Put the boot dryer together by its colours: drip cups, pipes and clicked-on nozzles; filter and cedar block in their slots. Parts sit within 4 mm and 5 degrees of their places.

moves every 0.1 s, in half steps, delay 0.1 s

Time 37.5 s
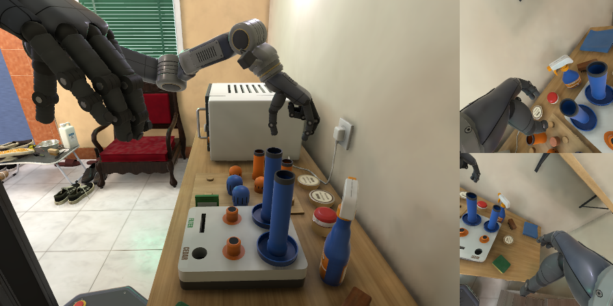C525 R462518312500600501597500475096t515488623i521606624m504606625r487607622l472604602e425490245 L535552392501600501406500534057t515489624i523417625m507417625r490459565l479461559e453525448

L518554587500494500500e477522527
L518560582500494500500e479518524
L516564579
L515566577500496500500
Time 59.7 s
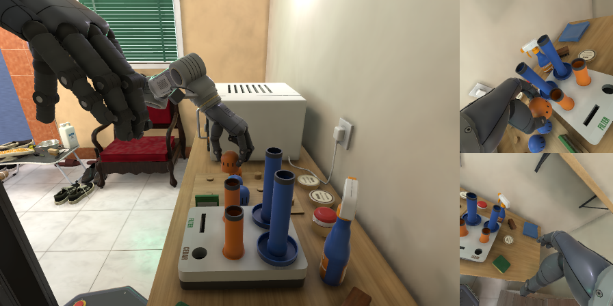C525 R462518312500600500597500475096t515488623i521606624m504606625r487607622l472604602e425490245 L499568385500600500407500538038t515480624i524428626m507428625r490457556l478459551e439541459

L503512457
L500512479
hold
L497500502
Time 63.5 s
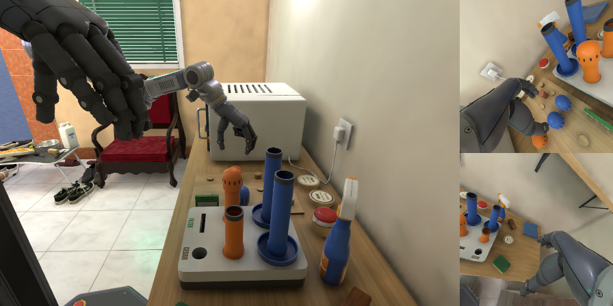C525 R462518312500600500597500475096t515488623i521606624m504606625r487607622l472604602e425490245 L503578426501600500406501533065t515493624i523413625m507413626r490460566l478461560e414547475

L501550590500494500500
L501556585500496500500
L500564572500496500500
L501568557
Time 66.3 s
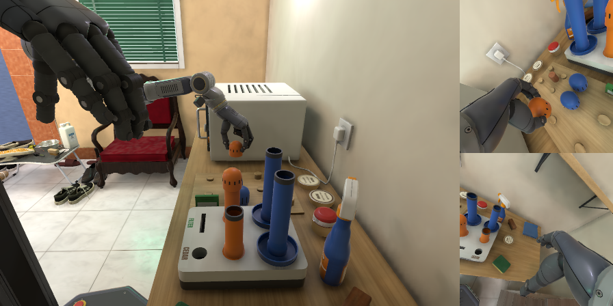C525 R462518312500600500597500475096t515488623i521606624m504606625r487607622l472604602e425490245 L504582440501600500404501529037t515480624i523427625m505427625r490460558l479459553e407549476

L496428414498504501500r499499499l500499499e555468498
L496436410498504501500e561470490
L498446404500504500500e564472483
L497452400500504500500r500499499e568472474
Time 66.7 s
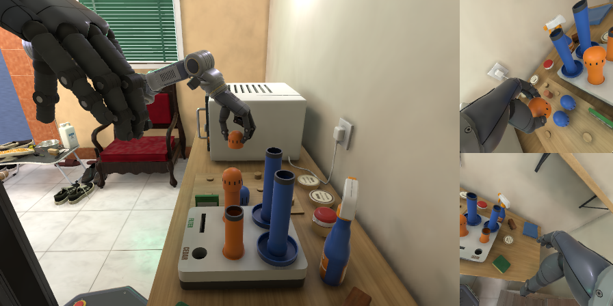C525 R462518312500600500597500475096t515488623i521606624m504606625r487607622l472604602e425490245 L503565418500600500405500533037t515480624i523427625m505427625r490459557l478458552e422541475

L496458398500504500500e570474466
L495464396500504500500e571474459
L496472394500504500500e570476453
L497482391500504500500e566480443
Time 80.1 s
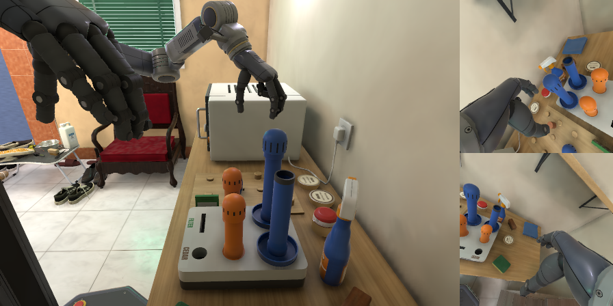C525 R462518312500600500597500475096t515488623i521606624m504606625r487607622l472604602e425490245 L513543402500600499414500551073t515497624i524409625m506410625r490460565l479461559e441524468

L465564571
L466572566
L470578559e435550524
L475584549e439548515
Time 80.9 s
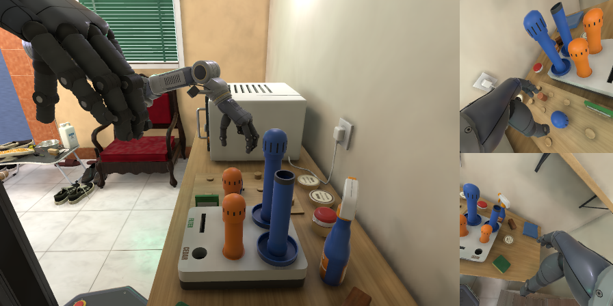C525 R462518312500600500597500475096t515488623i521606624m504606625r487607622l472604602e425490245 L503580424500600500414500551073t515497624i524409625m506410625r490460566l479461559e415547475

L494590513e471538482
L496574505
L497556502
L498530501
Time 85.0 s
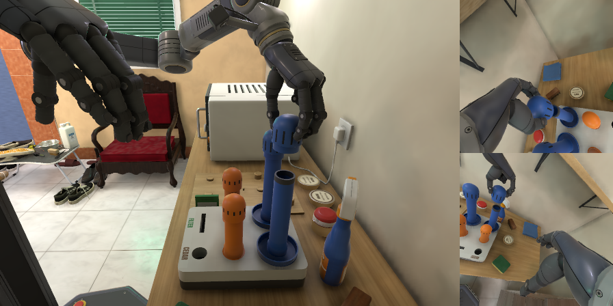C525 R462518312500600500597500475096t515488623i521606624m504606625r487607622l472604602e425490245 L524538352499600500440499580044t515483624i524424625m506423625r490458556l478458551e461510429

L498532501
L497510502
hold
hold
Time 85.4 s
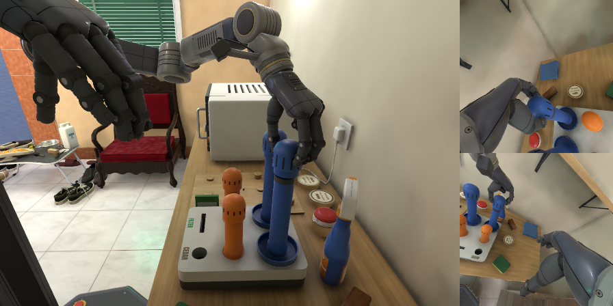C525 R462518312500600500597500475096t515488623i521606624m504606625r487607622l472604602e425490245 L525546351500600500441500581044t515483624i524424625m506423625r490458556l478458551e461516429

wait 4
L497498502
hold
hold
L496500505
L494504506
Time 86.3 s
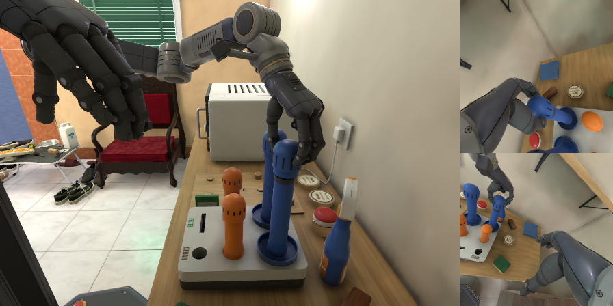C525 R462518312500600500597500475096t515488623i521606624m504606625r487607622l472604602e425490245 L525546351500600500441500581044t515483624i524424625m506423625r490458556l478458551e461516429

L495510503
L497514502
L497516502
L497526502
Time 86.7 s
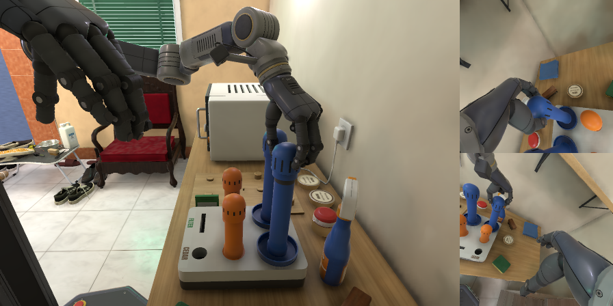C525 R462518312500600500597500475096t515488623i521606624m504606625r487607622l472604602e425490245 L524548351500600499441501581044t515483624i524424625m506423625r490458556l478458551e461517430

L497540502e497514502
L498550504
L498542504
hold
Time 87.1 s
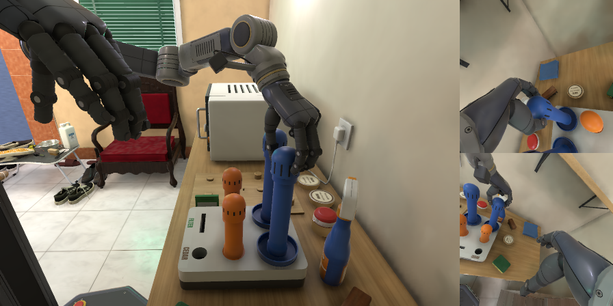C525 R462518312500600500597500475096t515488623i521606624m504606625r487607622l472604602e425490245 L524552351501600498441502581044t515484624i524425625m506424625r490458556l478458551e460519430

hold
L497512506t503466490i498517496m499517495r500499500
L497494506t501488498i499506499m500506499
L498492504t500501500i500499500m500499500r500501500
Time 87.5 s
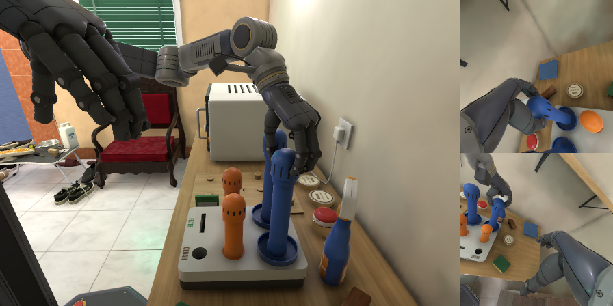C525 R462518312500600500597500475096t515488623i521606624m504606625r487607622l472604602e426490245 L524551351501600499441501581044t515484624i524425625m506424625r490458556l478458551e460519430

L497490502t500502500i500498500m501498500r500501500
Lt500502500i500497500m500497500
L494488501t500503500i500496500m500496500
L496474500t500511499i500488500m500488500r500501502l500502504
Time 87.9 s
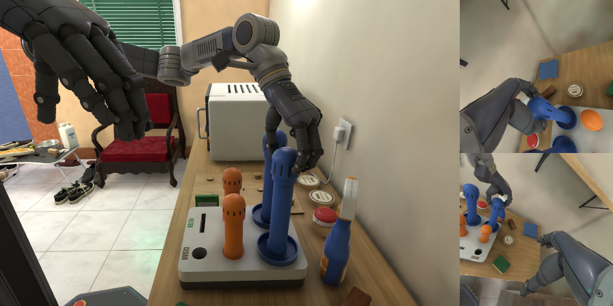C525 R462518312500600500597500475096t515488623i521606624m504606625r487607622l472604602e425490245 L524550351500600500441500581051t515487624i524422625m506421625r490459556l478458551e460518430

L498458501t500508500i500490500m500490500r500501506l500501503
L498452501t500505500i500494500m500495500r500501505l501502506
L497456502l501501503
L497474502t500499500r500500505
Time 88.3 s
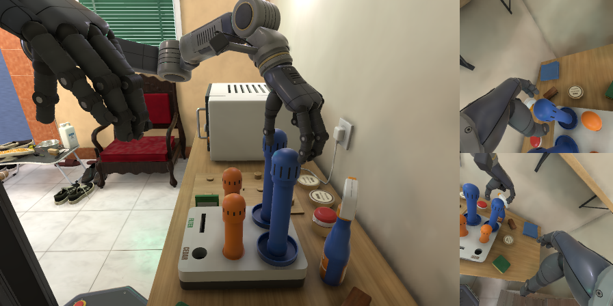C525 R462518312500600500597500475096t515488623i521606624m504606625r487607622l472604602e425490245 L524543351500600500441500581069t515496624i524412625m506411625r490460561l478460554e461514429

Ll500500502
Lr500499503
Lr500500502
L498492504t500495500i500505500m500504500l500500502e501490502
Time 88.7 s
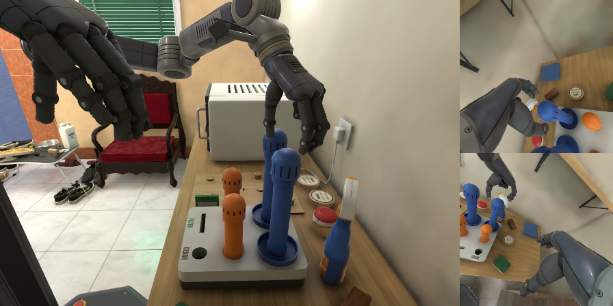C525 R462518312500600500597500475096t515488623i521606624m504606625r487607622l472604602e425490245 L524540351500600500441500581067t515495624i524412625m506412625r490460565l478461558e461512428

L497468515500504500500t500487500i500513500m500512500e499478510
L494450534500508500500t500487500m500512500
L472476556500512500500t500488500i499512500m500512500
L447516572500514500500t500490500i499505500
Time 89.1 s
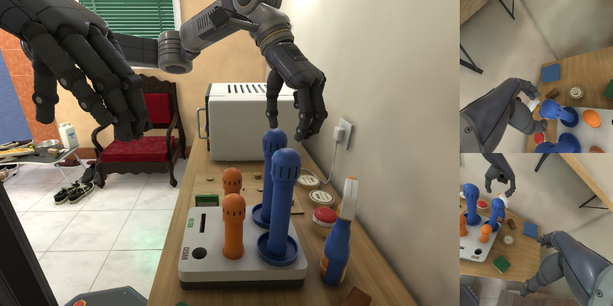C525 R462518312500600501597500475096t515488623i521606624m504606625r487607622l472604602e425490245 L524534354500600500443500582048t515485624i524423625m506422625r490460566l478461559e461509431

L436540577500516500500i500505500m500505500
L435550572500518500500t500498500i500504500m500504500e462554578
L435556568500520500500t500502500i500501500m500501500e456554572
L434558566501520502500t501491498i499505499m500505499r500500499l501500499e451558563
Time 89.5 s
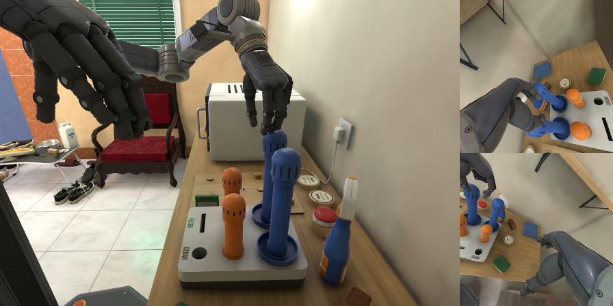C525 R462518312500600500597500475096t515488623i521606624m504606625r487607622l472604602e425490245 L512540370501600500454500589031t515476624i524430625m506429625r490460566l478461559e455519448

L434560566499520503500t500498500i500501500m500501500r500499500l501500500e447558556
L438562564498520501500t501487497i500507499m500506498r500500499l501500499e443556549
L440566560500520500500t500503501i500499501m500499501r500500501l500500501e439554542
L443570556501520502500e438552533
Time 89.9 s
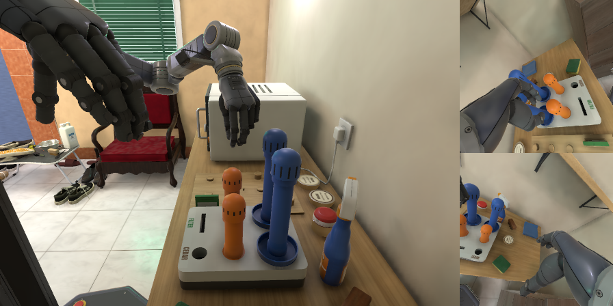C525 R462518312500600501597500475096t515488623i521606624m504606625r487607622l472604602e425490245 L497556386501600499469501595020t515469623i523435625m506434624r490460566l479461559e440535464

L447578552501520502500e439552526
L452584549500520500500e439550519
L460588542500520500500r500500499
L464592534501518502500
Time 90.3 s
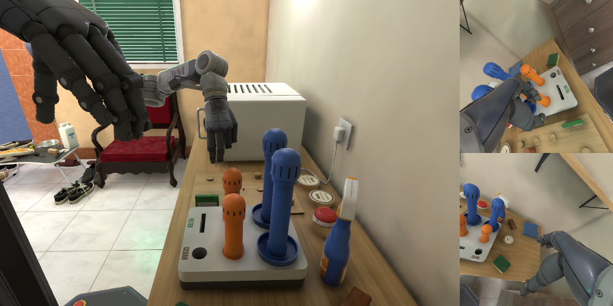C525 R462518312500600501597500475096t515488623i521606624m504606625r487607622l472604602e425490245 L488571396500600499482501598028t515475624i523432626m506432626r490460567l479461560e429543468

L474596527503516501500
L481594518502514499500
L488578511500510500500e479522491
L494558506500506500500
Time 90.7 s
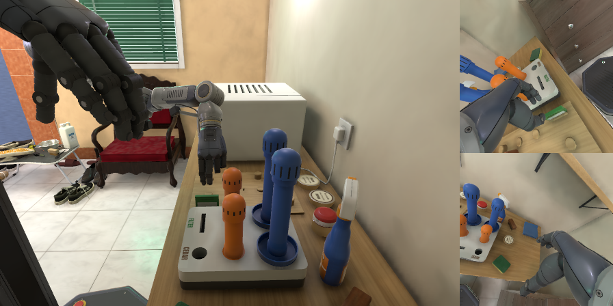C525 R462518312500600500597500475096t515488623i521606624m504606625r487607622l472604602e425490245 L482592402500600500495500600028t515475624i523432626m506432626r490460566l479461560e419553467

L497530502
L497510499
hold
L498498501
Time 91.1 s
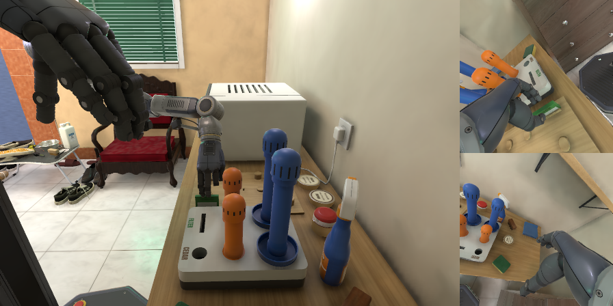C525 R462518312500600500597500475096t515488623i521606624m504606625r487607622l472604602e425490245 L481600403500600500498500600028t515475624i523432626m506432626r490460566l479461560e417555466

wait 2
L500498500
hold
L499498498
hold
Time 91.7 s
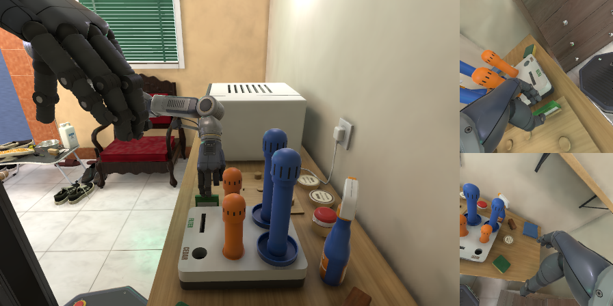C525 R462518312500600500597500475096t515488623i521606624m504606625r487607622l472604602e425490245 L481600403500600500498500600028t515475624i523432626m506432626r490460566l479461560e418555466

hold
hold
L498518501t500495500i501506500m500506500
L497534499
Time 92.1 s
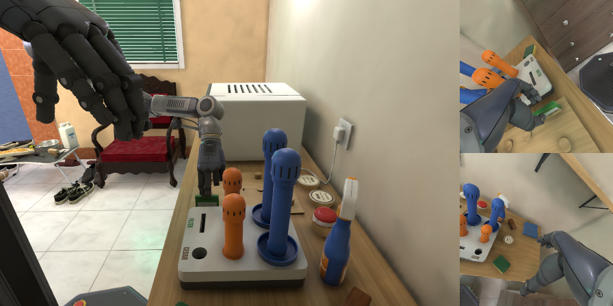C525 R462518312500600500597500475096t515488623i521606624m504606625r487607622l472604602e425490245 L481600403500600500498500600028t515475624i523432626m506432626r490460566l479461560e418555466

L497532499t500495500i500507500m500506500
L498522501t500496500i500507500m500506500
L498512501t500496500i500507500m500506500
Lt500496500i500507499m500506499
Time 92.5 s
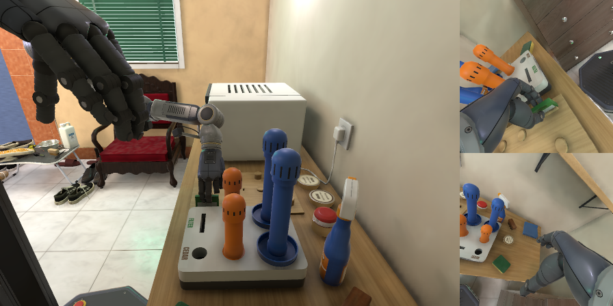C525 R462518312500600500597500475096t515488623i521606624m504606625r487607622l472604602e425490245 L481607403500600500498500600014t515469624i524441626m506440626r490460566l479461560e417557464

Lt500496500i500507499m500506499
L497494499t499500500i500502500m500505500
L497472499m500502500
L498448501500498500500t501488496i498505498m500503498r500500499l500500499e509482516
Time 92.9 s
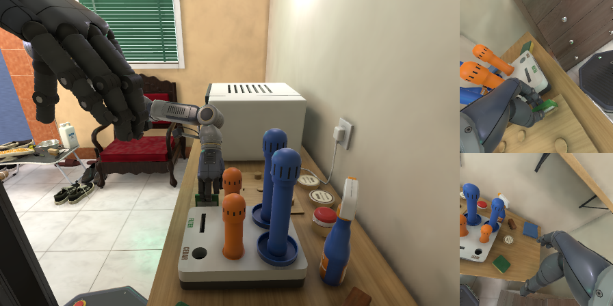C525 R462518312500600500597500475096t515488623i521606624m504606625r487607622l472604602e425490245 L481604402500600500498500600008t515469625i524445626m506445626r490460566l479461560e417557464

L499438498498486497500t502477492i497510496m499507495r500500497l500500497
L497440495499472494500t504470487i497514493m499511493l501500497
L496448489498466492500t504472488m499512493r500500497
L495454484498464492500i497514493m499513493r500500497l501499498
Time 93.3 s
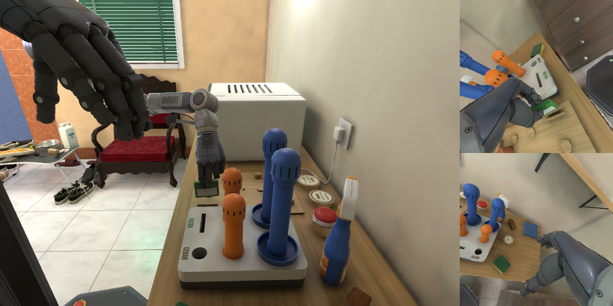C525 R462518312500600500597500475096t515488623i521606624m504606625r487607622l472604602e425490245 L481593401503600499483501599004t515465624i524446625m506445625r490460563l479461557e415556467

L496460481498464492500i495514494l500500498
L495464480498466492500r500500497l500500498
L496466477498466492500r500500497l500500498e490508494
L496470472499464494500
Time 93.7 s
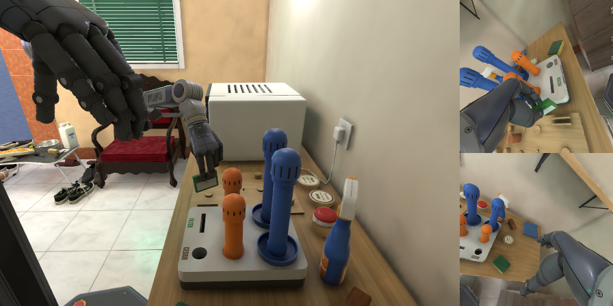C525 R462518312500600500597500475096t515488623i521606624m504606625r487607622l472604602e425490245 L481584396510599499455505589004t515464624i522445626m505446625r490460560l479460554e409559466

L496472472498464492500t503474489i498516493r500499498l500499498
L495474471498466492500
L494478469499466491500
L495480468499464491500r499499498l500499498
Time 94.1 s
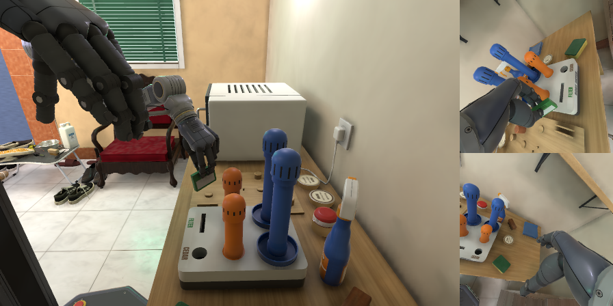C525 R462518312500600500597500475096t515488623i521606624m504606625r487607622l472604602e425490245 L480578390516599502434509574004t515464624i523445626m505446625r490459558l479459553e409563461

L494482466498464492500
L496484465498466492500
L496488465498466492500r500498499
L496492465498464492500e527512459
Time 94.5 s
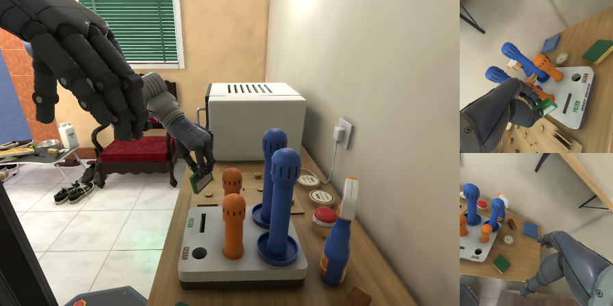C525 R462518312500600500597500475096t515488623i521606624m504606625r487607622l472604602e425490245 L480575383520598504419514557004t515464624i523445626m505446625r490459556l478458551e411566455

L495502464498464492500e526510457
L495512464499464491500
L496524470499464491500
L498532476498466492500
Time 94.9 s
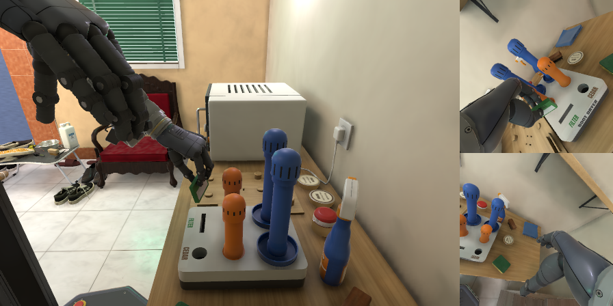C525 R462518312500600500597500475096t515488623i521606624m504606625r487607622l472604602e425490245 L479577375524597509408520532004t515464624i523445626m505446625r490457556l478458551e416569445

L497540483498466492500
L496546489498466492500
L496548493499470494500t502474489
L498546497499478494500
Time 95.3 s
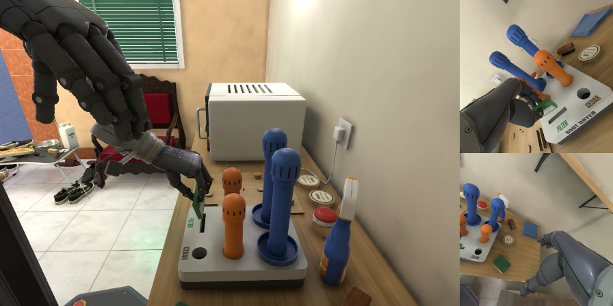C525 R462518312500600500597500475096t515488623i521606624m504606625r487607622l472604602e426490245 L479587372526595515403526505004t515464624i523445626m505446625r490457556l478458551e414573435

L498528501500488496500
hold
hold
hold
L497502502499502498500
